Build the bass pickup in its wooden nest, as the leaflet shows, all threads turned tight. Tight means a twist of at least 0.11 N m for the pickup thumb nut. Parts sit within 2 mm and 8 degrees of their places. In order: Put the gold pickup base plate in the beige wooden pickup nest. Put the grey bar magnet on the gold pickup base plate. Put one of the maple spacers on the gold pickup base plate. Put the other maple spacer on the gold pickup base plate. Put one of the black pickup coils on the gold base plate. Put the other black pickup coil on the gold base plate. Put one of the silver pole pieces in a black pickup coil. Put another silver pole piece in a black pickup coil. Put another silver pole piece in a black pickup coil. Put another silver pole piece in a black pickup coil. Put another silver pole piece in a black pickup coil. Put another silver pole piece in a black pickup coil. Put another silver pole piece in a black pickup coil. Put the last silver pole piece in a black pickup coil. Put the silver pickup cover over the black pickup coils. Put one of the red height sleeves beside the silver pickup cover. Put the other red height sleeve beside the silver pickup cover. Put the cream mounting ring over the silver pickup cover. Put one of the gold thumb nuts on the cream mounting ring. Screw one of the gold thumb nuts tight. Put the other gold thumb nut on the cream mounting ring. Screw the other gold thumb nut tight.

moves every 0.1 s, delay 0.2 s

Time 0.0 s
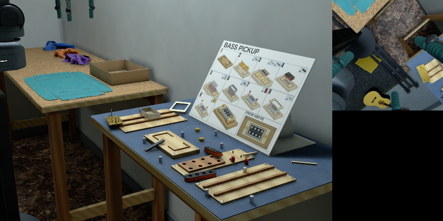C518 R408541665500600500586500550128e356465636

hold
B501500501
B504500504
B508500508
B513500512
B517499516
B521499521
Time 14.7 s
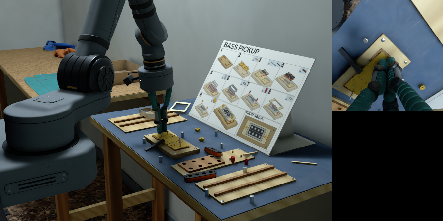C518 R492615556508599505454499589003e469495520

R500501499499499501500
R500501499499499502500
R500500500499499502500
R500500501499499503500
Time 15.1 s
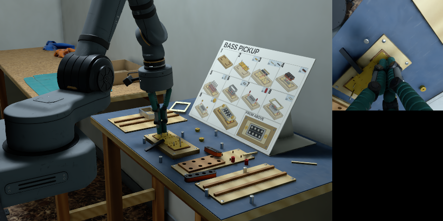C518 R492615556508600504453500588003e469495521

R500501501498500503500
R501501500498500503500
R501501500498500503500
R501501500499500503500
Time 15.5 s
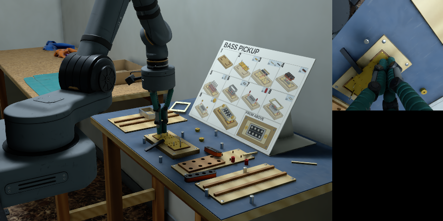C518 R492616556503600502453500588003e471496522

hold
R500500500500500501500
hold
hold
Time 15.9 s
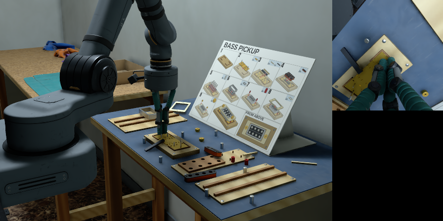C518 R492616556499600500453500588003e473498523

R500501500500500500510
R500501500500500500507
hold
hold
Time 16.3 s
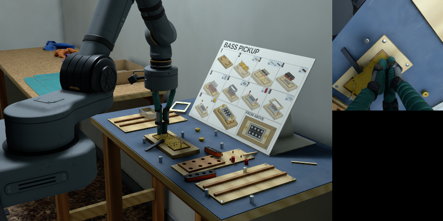C518 R492616556499600499453500588008e473498523

R500497500
R501489500
R500481496501500499519
R496476487503500495500
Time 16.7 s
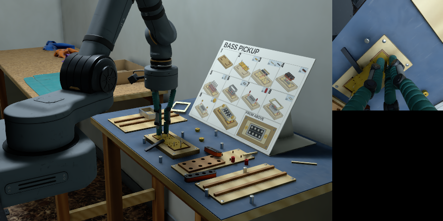C518 R492616556499600499453500588013e473498523

R492477477505500491500e468477467
R491484468507501487500
R490493469507501487500
R493498480504500492500e473493483
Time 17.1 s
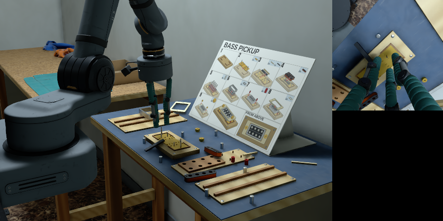C518 R490606549509599506453499588030e465490512

R496500490501500496500e481498496
R497501496500500497500e482500502
R497500497501500497500e478501505
R497499493501501497500e474501505
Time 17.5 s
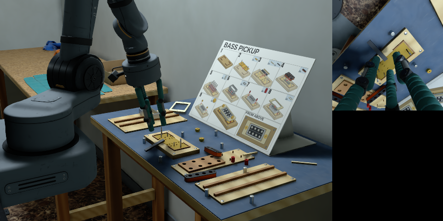C518 R488605541520597512453499588032e453486503

R498499490501501497500e477501501
R498499490501500497500e483501497
R499500492501500497500e487500497
R499507493501501497500e492504503
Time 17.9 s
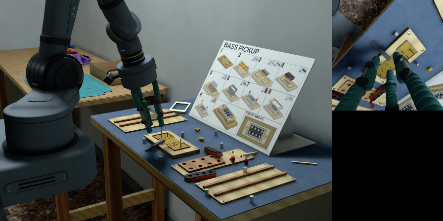C518 R486605539524596514454498589032e443486504

R498517494501501497500
R499518496
R500514497500500499500
R501508499
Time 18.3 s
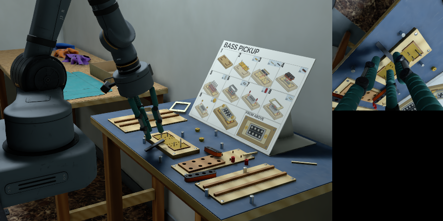C518 R486608536528595516454498589032e440488505

hold
hold
hold
R502507501
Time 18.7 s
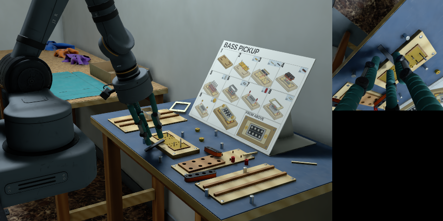C518 R485612535529594517454498589032e440492506

R503513502
R503513502
R503510502500499500468
R502505501
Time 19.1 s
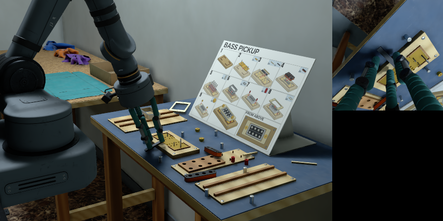C518 R486616536529594516454499589032e441494507

hold
hold
hold
R500500500
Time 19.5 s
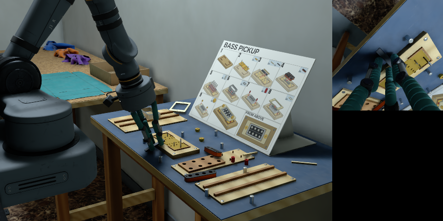C518 R487618536528594517453498588020e443497508

hold
hold
R500499500
R500491500
